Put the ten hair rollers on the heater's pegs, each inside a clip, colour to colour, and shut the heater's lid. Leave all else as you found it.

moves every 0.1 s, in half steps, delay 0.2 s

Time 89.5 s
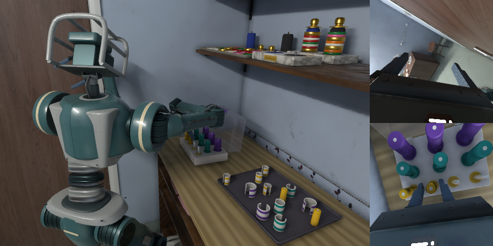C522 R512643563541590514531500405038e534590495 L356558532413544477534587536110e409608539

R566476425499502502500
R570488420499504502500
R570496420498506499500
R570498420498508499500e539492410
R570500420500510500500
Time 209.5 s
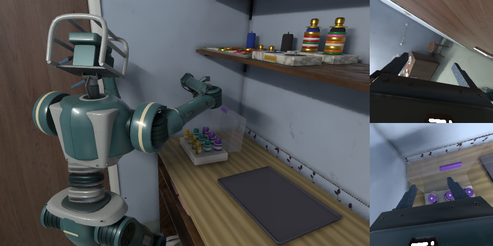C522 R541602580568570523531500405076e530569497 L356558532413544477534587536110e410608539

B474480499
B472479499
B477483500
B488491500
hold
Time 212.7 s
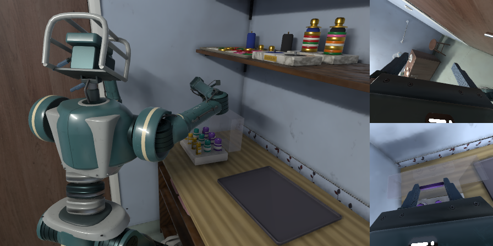C522 R553605568568570523531501405060e535571483 L361558517413544477535587536110e415608524

R417524472497500507500
R418530472497500507500
R422538474497498507500
R426546475498500506500
R430554477498498506500
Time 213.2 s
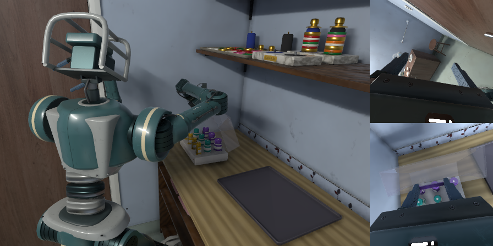C522 R532609561565573522531501405060e534572484 L361558517413544477535587536110e415608524

R433558478497498507500
R441564481
R446570483498498506500
R452574486498500506500e484530513
R458576488497498507500
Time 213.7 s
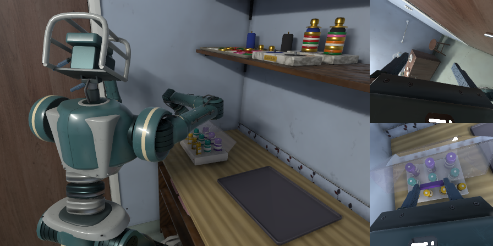C522 R514624555562576521531501405060e531579488 L361558517413544477535587536110e415608524

R467576491
R475570492498498506500
R483558495
R488544497499498504500
R490532498499498504500
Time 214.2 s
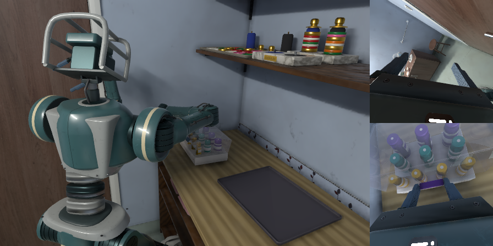C522 R505644552559579520531501405060e527589491 L361558517413544477535587536110e415608524

R492524499
R494520500499498504500
R494516500499498504516
R496510500
R496504500
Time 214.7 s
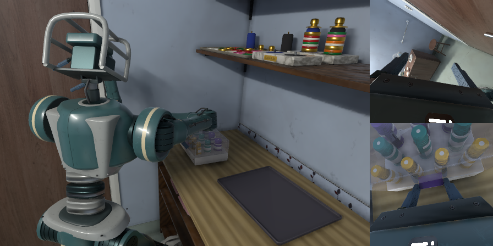C522 R503653551558580519531500405060e526594492 L361558517413544477535587536110e415608524

hold
hold
hold
hold
hold
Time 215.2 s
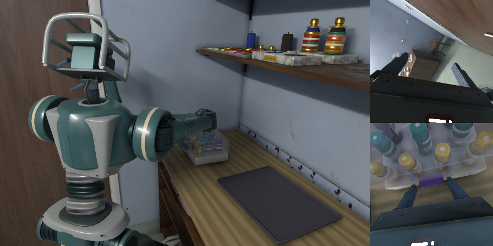C522 R503654551556580519532500405076e526594492 L361558517413544477535587536110e415608524

R487490495
R471478491500500500534
R460456487
R458436486e483460515
R469416490499502502500e489420513 Le500498500
R484406496e489396506
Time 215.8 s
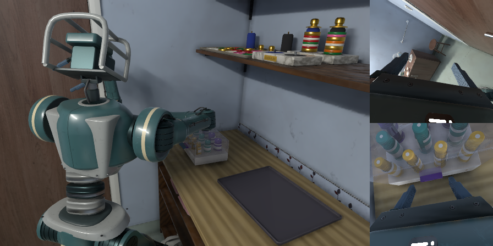C522 R498649550556580519532500405088e524592493 L361558517413544477535587536110e415608524

R498404499e494390493
R503410499499500502500e494408489
R500432500e495442490
R500456500e494464493
R502480501e495478496
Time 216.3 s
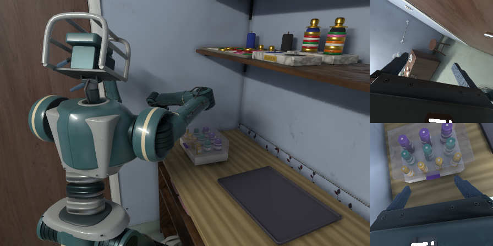C522 R493625548555581519532501405110e522568493 L361558517413544477535587536110e415608524

hold
R500500500
hold
hold
hold
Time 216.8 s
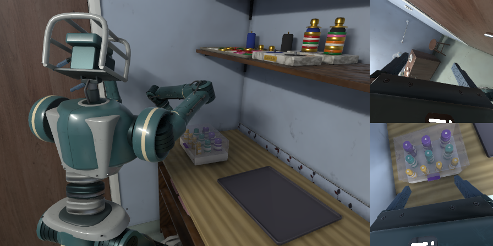C522 R493619548555581519532501405110e521563492 L361558517413544477535587536110e415608524

hold
hold
hold
hold
hold
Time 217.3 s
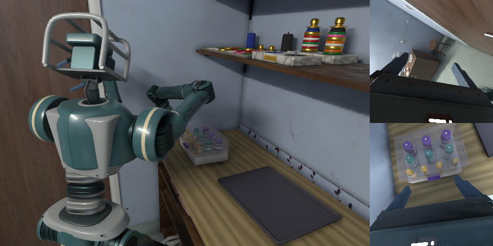C522 R493619548555581519532501405110e521563492 L361558517413544477535587536110e415608524

done
